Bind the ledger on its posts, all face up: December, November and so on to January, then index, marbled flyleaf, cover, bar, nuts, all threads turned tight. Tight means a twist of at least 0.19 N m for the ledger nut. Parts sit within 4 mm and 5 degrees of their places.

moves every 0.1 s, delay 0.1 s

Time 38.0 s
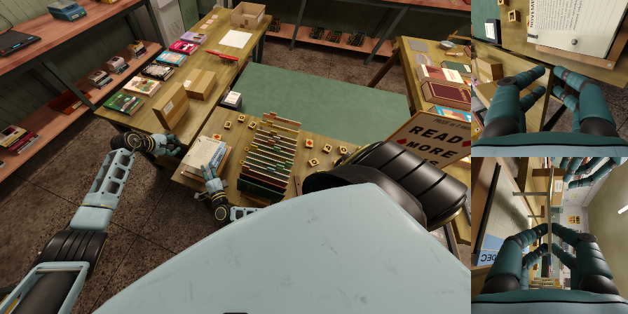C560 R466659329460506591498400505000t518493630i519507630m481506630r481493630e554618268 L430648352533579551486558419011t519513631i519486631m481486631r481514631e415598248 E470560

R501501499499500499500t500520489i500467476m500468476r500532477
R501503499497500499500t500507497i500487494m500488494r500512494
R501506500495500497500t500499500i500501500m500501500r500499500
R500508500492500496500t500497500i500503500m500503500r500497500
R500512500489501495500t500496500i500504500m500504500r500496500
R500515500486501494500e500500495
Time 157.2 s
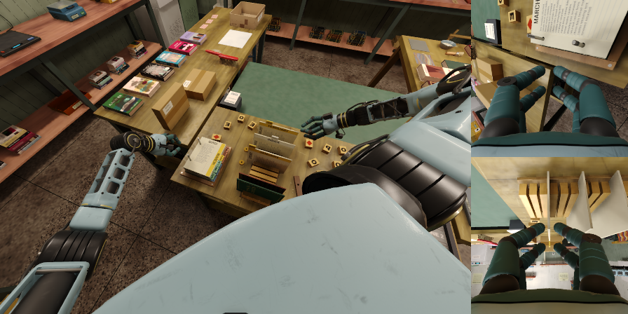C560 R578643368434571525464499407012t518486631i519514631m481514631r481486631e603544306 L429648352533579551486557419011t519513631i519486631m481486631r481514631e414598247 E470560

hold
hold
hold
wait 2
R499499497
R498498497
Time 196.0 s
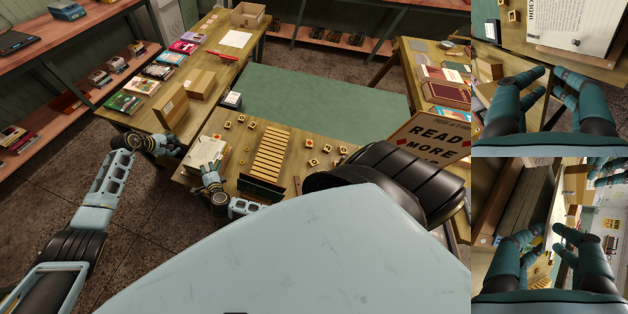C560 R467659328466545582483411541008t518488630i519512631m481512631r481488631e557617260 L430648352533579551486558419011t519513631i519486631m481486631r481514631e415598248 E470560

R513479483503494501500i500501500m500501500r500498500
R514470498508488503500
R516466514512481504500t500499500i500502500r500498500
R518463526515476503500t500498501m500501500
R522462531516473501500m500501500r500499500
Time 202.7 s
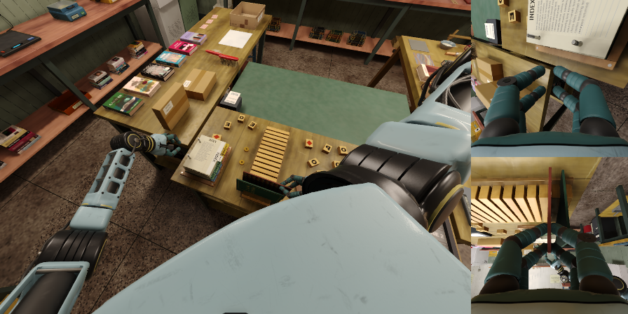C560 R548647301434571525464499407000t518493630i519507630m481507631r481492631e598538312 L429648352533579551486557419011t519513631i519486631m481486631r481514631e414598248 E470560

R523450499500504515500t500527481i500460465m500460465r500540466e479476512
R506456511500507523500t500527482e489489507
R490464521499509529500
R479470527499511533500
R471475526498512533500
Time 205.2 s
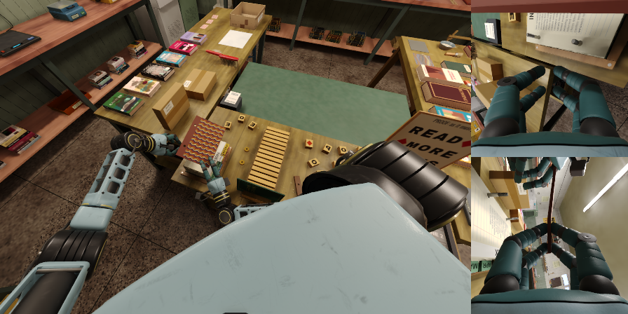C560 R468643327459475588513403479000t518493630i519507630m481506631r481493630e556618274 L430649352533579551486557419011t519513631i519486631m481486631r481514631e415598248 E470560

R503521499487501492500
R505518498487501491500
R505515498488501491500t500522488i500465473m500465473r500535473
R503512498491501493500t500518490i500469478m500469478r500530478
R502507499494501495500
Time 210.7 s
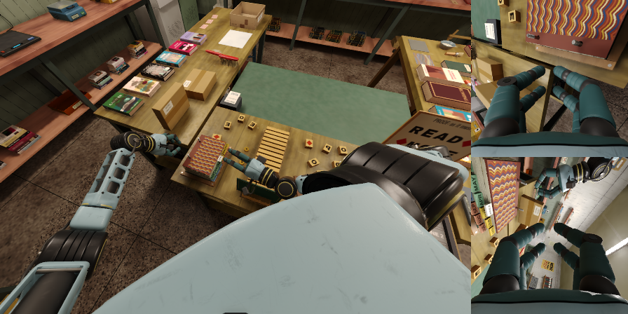C560 R495626323416509553472409470012t518486631i519514631m481514631r481486631e605578292 L429648352533579551486557419011t519513631i519486631m481486631r481514631e414598248 E470560

R554498474519478481500
R559499472519480480500
R564501470519482479500
R567503468519484479500
R569505467520485478500
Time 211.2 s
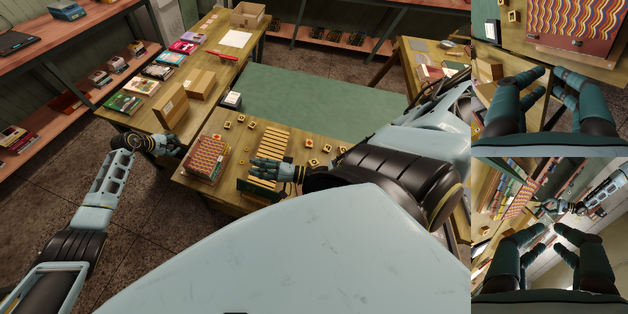C560 R518625313407523530463430439012t518486631i519514631m481514631r481486631e601545310 L429648352533579551486557419011t519513631i519486631m481486631r481514631e414598247 E470560

R568506466520486477500
R564508467520486476500
R557511469519487475500
R544517472518488474500
R531522476517490473500
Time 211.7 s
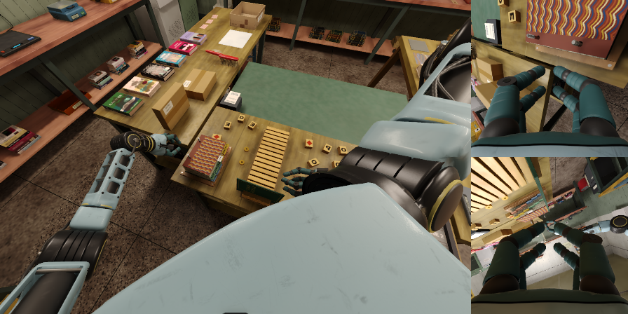C560 R545629299414546521460464416012t518486631i519514631m481514631r481486631e593533316 L429648352533579551486557419011t519513631i519486631m481486631r481514631e414598248 E470560

R512529482516492474500
R498533487514494476500
R488531493509496483500
R486524497505497489500
R489514500
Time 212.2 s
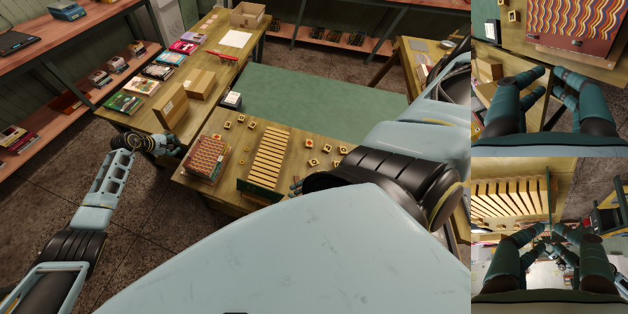C560 R551641293431568525463497407012t518486631i519514631m481514631r481486631e598536312 L429648352533579551486557419011t519513631i519486631m481486631r481514631e414598248 E470560

R494506500
hold
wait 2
R500500498
R499501499
R496505500
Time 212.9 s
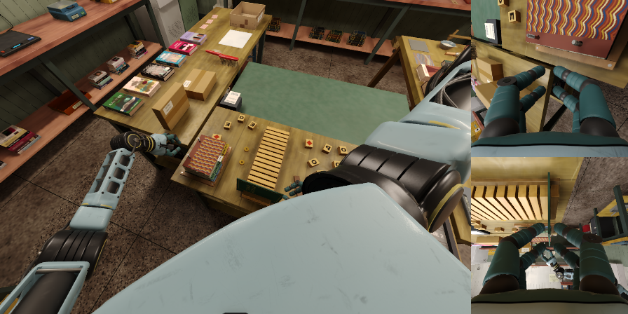C560 R548645293434571525464500407012t518486631i519514631m481514631r481486631e599539311 L429648352533579551486557419011t519513631i519486631m481486631r481514631e414598248 E470560

R491509503
R486514505
R483517506
R483517506
R485514505
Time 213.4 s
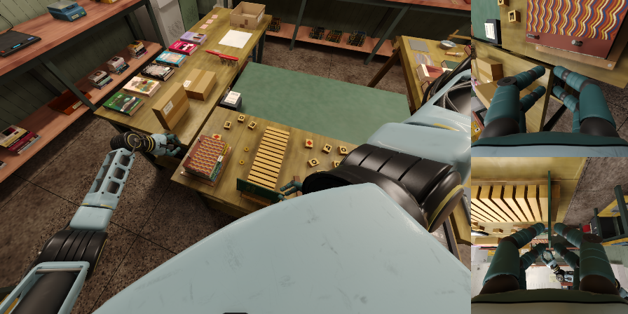C560 R544649295434571525464500407012t518486631i519514631m481514631r481486631e602543309 L429648352533579551486557419011t519513631i519486631m481486631r481514631e414598248 E470560

R490508502
R495503500
hold
hold
Rt500506500i500496500m500495500r500504500
hold
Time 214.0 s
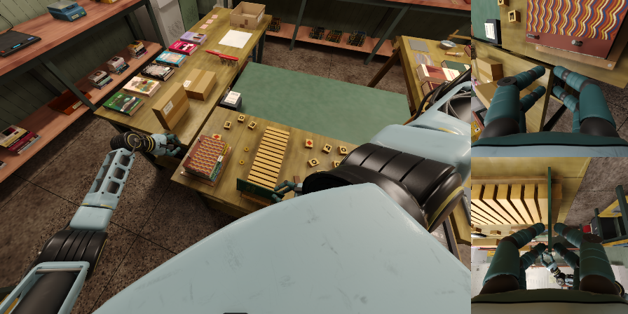C560 R541653296434571525464500407012t518486631i519514631m481514631r481486631e603547307 L429648352533579551486557419011t519513631i519486631m481486631r481514631e414598248 E470560

Rt500506500i500496500m500495500r500504500
Rt500506500i500496500m500495500r500504500
R501499498t500501499i500496500m500495499r500504500
R506494496t500500499i500501500m500500499r500504500
R515487493t500508497i500492497m500491496r500507497
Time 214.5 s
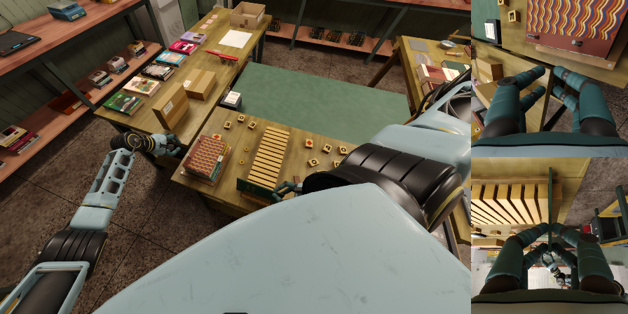C560 R541653296434571525464500407002t518492632i519510631m481509632r481491631e603547307 L429648352533579551486557419011t519513631i519486631m481486631r481514631e414598248 E470560

R528476488t500520490i500475486m500474485r500524486
R540466483t500528483i500462472m500461471r500536472
R548457479500501502500t500530479i500459466m500458465r500539467
R548454478499502505500
R530460484496505513500e487488511
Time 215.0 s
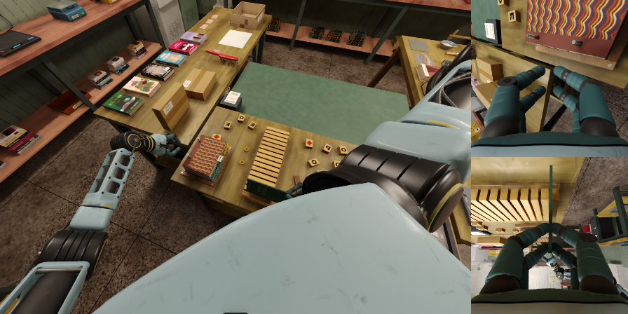C560 R553643292434571525464500407000t518494631i519508631m481507631r481493630e598537312 L429648352533579551486557419011t519513631i519486631m481486631r481514631e414598248 E470560

R506471492493508522500
R482482500491511528500
R468490505490513530500
R458495509490514530500
R451498511490515530500
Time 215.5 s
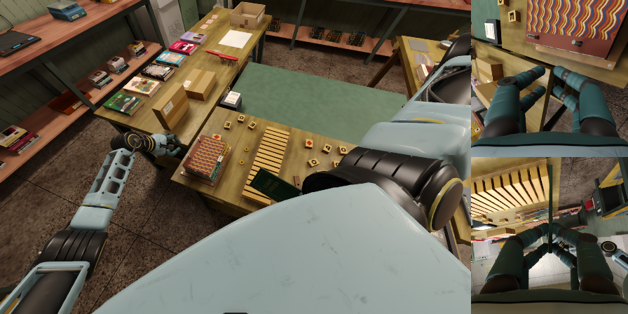C560 R555631289420553528456480412000t519495630i519508631m481507631r481493630e597537313 L429649352533579551486557419011t519513631i519486631m481486631r481514631e414598248 E470560

R445500513490516529500
R441501513490517529500
R437502514490518528500
R435502515490518528500
R434503516490518527500
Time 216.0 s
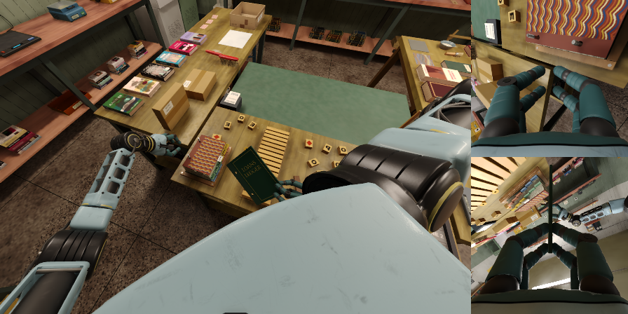C560 R532631295412521543453448429000t519495630i519508631m481507631r481493630e606554303 L429649352533579551486557419011t519513631i519486631m481486631r481514631e414598248 E470560

R433504517490518527500
R433504518490517527500
R433504519489517527500
R434505520489517527500
R435506523488516528500t500528481i500459465r500539467
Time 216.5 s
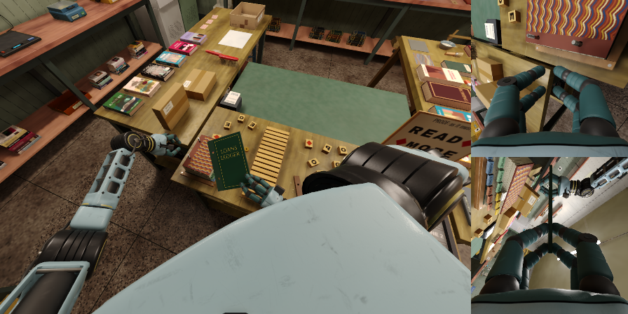C560 R505632304423495564463422450000t519495630i519508631m481507631r481493630e603585285 L429649352533579551486557419011t519513631i519486631m481486631r481514631e414598248 E470560

R438508526488515528500
R440509529488514528500
R444513534488513528500
R448517538488512528500e424535498
R455528538489510525500
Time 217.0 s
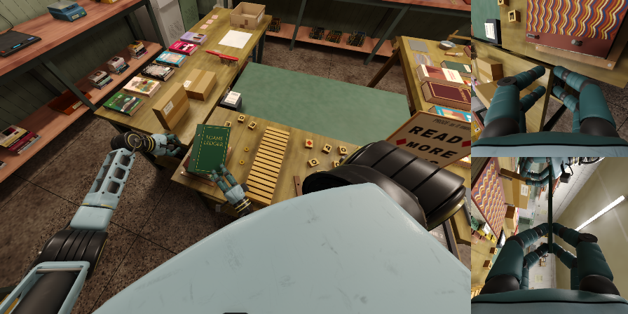C560 R480635316445479581491405469000t519495630i519508631m481507631r481493630e578611273 L430649352533579551486557419011t519513631i519486631m481486631r481514631e415598248 E470560

R462537533491507520500
R475537521491505510500
R489530509489503500500
R500523501487501494500
R505519498487501491500
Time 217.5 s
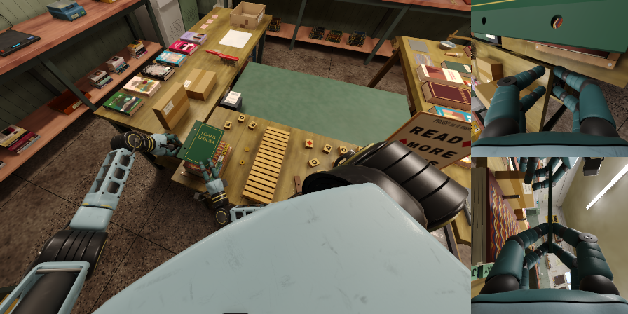C560 R467648328460478589512402482000t519495630i519508631m481507631r481493630e553618274 L430649352533579551486557419011t519513631i519486631m481486631r481514631e415598247 E470560

R505516498488501491500
R504513499490501492500
R502509499492500495500
R502505499496500497500
hold
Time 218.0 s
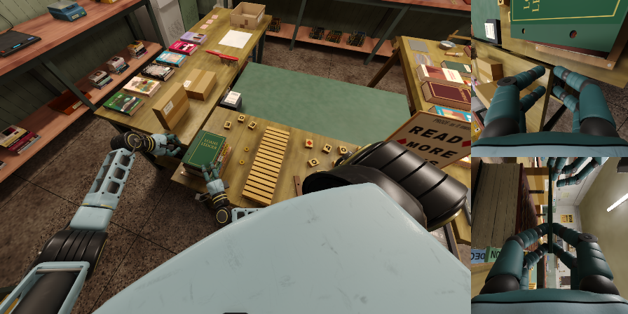C560 R468655328460498592501400498000t519495630i519508631m481507631r481493630e556618271 L430649352533579551486558419011t519513631i519486631m481486631r481514631e415598248 E470560

hold
hold
hold
R497501500499501500500
R494501501499502499500
R493502502498503499500
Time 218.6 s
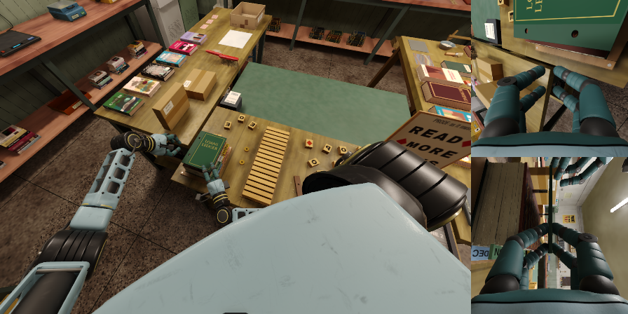C560 R468656328460500592500400500000t519495630i519508631m481507631r481493630e556618270 L430649352533579551486558419011t519513631i519486631m481486631r481514631e415598248 E470560

R494501501
R496501499
R498501498
R499501498499500500500
R500501499498500499500
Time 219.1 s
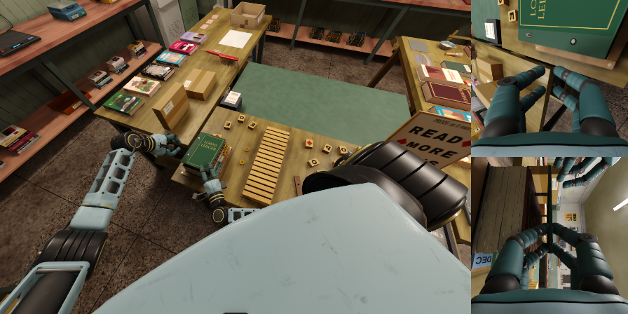C560 R466657328463502593499400502000t519495630i519508631m481507631r481493630e553618269 L430649352533579551486558419011t519513631i519486631m481486631r481514631e415598248 E470560

R500500499493500497500
R501499499489500496500
R500499499490500496500t500527482i500459464r500539466
hold
hold
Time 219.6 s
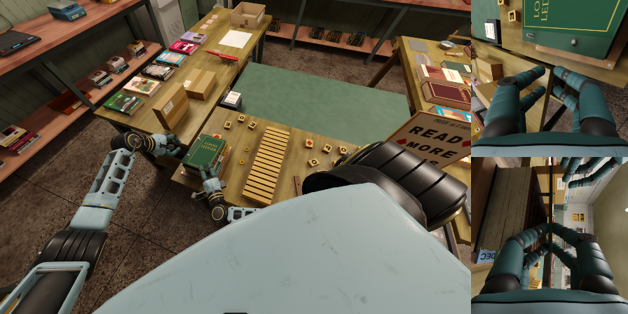C560 R465657329463512592495401511000t519495630i519508631m481507631r481493630e554618267 L430649352533579551486558419011t519513631i519486631m481486631r481514631e415598248 E470560

R501499499
Re501500504
hold
hold
hold
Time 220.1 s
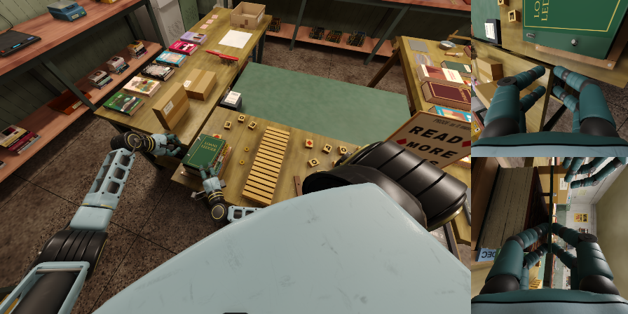C560 R466657328463514592494401513000t519494630i519508630m481507631r481493630e555618267 L430649352533579551486558419011t519513631i519486631m481486631r481514631e415598248 E470560

R500499499499500500500t500515493i500476486m500476486r500523486
R500499499497500499500t500499500i500501500m500499500r500501500
R500499499494500498500t500498500i500502500m500502500r500498500
R501499499491500497500t500496500i500504500m500504500r500496500
R500498500488500495500t500494499i500505499m500505499r500495499
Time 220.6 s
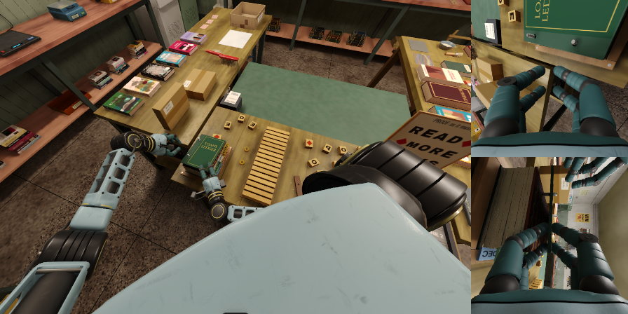C560 R465657328463517592493401516002t519492631i519510631m481509631r481491631e555618267 L430649352533579551486558419011t519513631i519486631m481486631r481514631e415598248 E470560

R501498500486500494500t500493500i500506500m500506500r500494500
R500498500484500493500t500496500i500502500m500504500r500496500 L500498497
R501498498483500493500m500502500 L499497494
R503497491486500495500 L498496490
R506497483490500497500 L497495486
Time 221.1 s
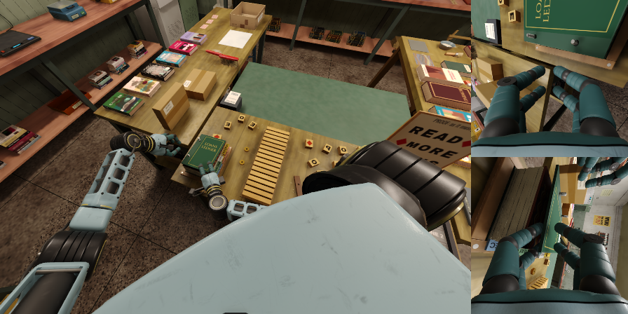C560 R466657329466538586485408535013t519485631i519515631m481515631r481485631e556618263 L430648352533579551486558419011t519513631i519486631m481486631r481514631e414598247 E470560

R511495475495500498500 L497493481
R515492472499500499500 L495491478
R522483476505499500500 L494489475
R531475485510497502500r500501500 L494488474
R542474499518492504500 L494489473
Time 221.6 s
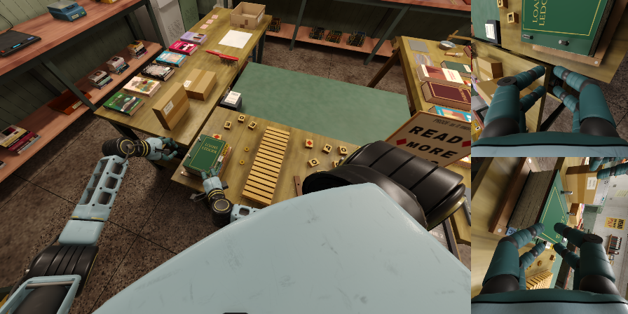C560 R470655320467546583482411542013t519485631i519514631m481515631r481485631e562616257 L428645345533579551486558419011t519513631i519486631m481486631r481514631e410601240 E470560

R550479510523487505500 L494489474e491506475
R551485518525480505500 L495490475
R547489520524475504500e563462556 L495490476
R539491519521471501500 L495491479
R530491517520469497500 L495492482
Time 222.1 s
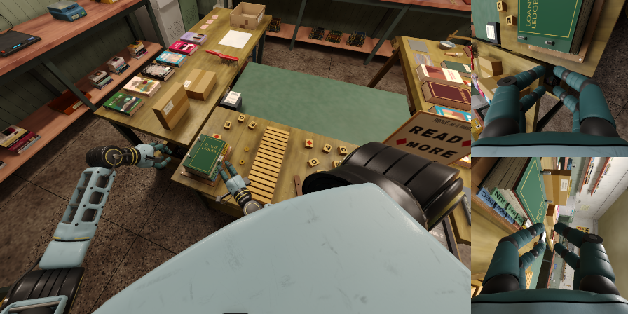C560 R488646323448519583483402512013t519486631i519514631m481515631r481485631e587606268 L425641334533579551486558419011t519513631i519486631m481486631r481514631e405602229 E470560

R517491513520469492500 L496494486
R506491511522470488500 L497496489
R494492510527473485500
R483493510531476483500 L499499496
R473494511537481481500
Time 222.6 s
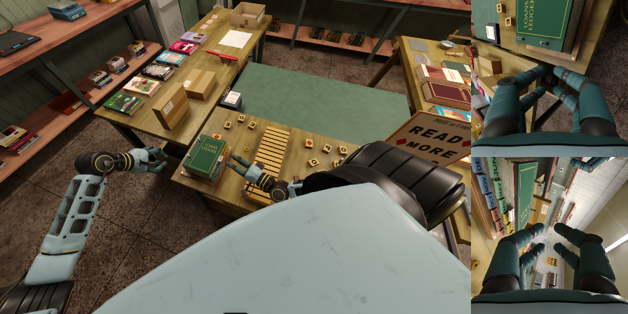C560 R494642328418505556475407472013t519486631i519514631m481515631r481485631e598591289 L423639328533579551486558419011t519513631i519486631m481486631r481514631e403602224 E470560

R465494512540485480500
R464496513542489477500
R468499514541493475500
R479502513538496471500
R491506512534498469500
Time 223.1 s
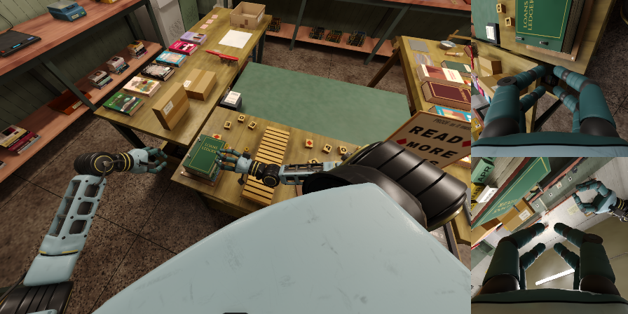C560 R481640333408506540463448423013t519486631i519514631m481515631r481485631e593595293 L423639328533579551486557419011t519513631i519486631m481486631r481514631e403602224 E470560

R507509507529499466500
R522511503523500465500 L501499498
R538513501516501464500
R550515502508504464500e490512421
R561516503499508466500e488506431
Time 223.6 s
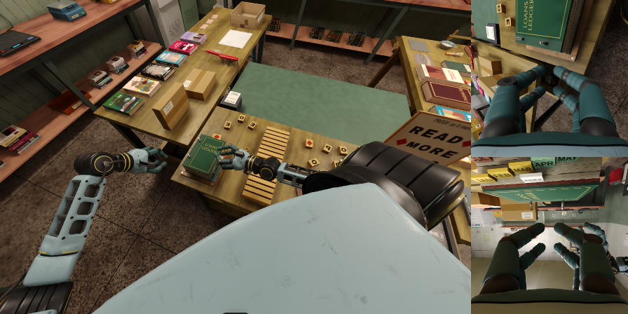C560 R484644337416531544454503411013t519486631i519514631m481515631r481485631e591602274 L423638328533579551486557419011t519513631i519486631m481486631r481514631e403602223 E470560

R567517504490513470500e488502444
R572516503483518475500e491498457
R574514500479522480500
R575512494477526484500
R573510488475528487500
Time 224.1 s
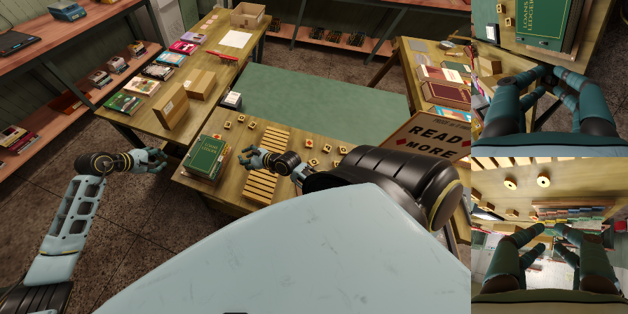C560 R512652339444567549444513418013t519486631i519514631m481515631r481485631e589602252 L423639328533579551486557419011t519513631i519486631m481486631r481514631e403602224 E470560

R572508481474530489500e496494476
R570506476474532491500e495494477
R568504469474533492500e495493477
R566502464474534492500e497491479
R564501457474533492500e497489479
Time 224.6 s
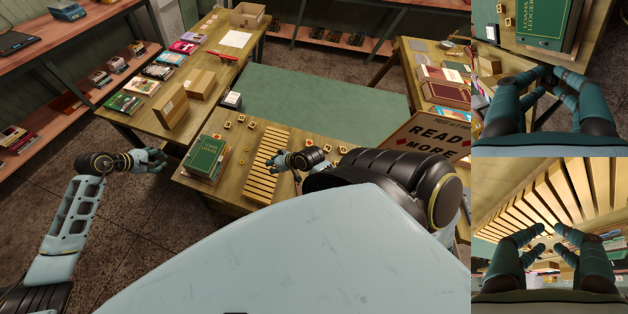C560 R542656331475590536416498446013t519486631i519514631m481515631r481485631e588598242 L423638328533579551486558419011t519513631i519486631m481486631r481514631e403602224 E470560

R561499453475533492500
R555500451477531493500
R547500454480528493500e490494481
R533504464485521494500e483502485
R521506475490514496500e483506490
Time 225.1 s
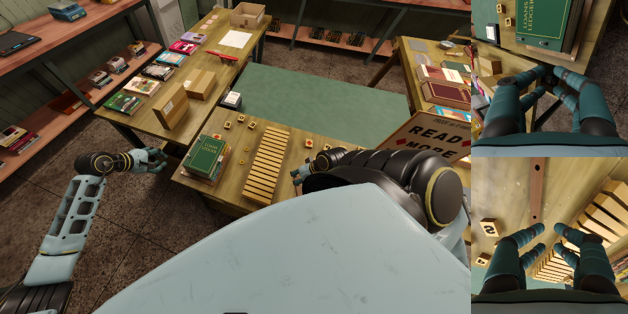C560 R568656312496599510401497489013t519486631i519514631m481515631r481485631e586593232 L423639328533579551486557419011t519513631i519486631m481486631r481514631e403602224 E470560

R510507486494508498500
hold
hold
hold
R500500499
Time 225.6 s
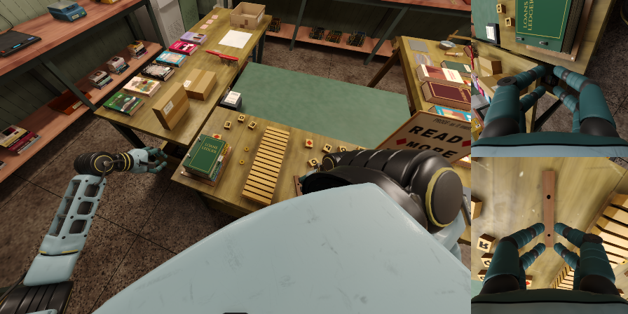C560 R574658305500600500400500502013t519486631i519514631m481515631r481485631e582594230 L423638328533579551486557419011t519513631i519486631m481486631r481514631e403602224 E470560

hold
hold
R500507499t500487500i500513500m500512500r500487500
R501516499500501500500t500486500i500515500m500514500r500486500
R501524499t500488500i500513500
R501528498
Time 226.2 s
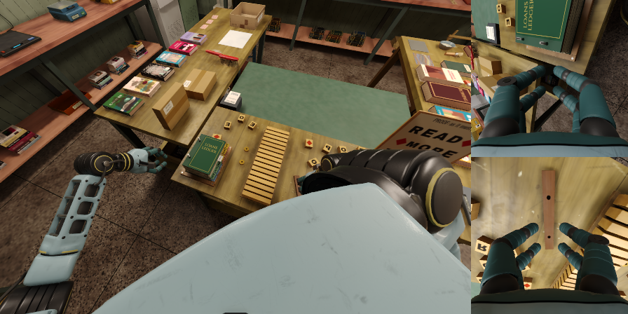C560 R574661306500600500400500503034t519474631i519525631m481524631r481475631e582595230 L423638328533579551486558419011t519513631i519486631m481486631r481514631e403602224 E470560

R501529498r500497500
R501529498
R501527499
R500525499
R500522499
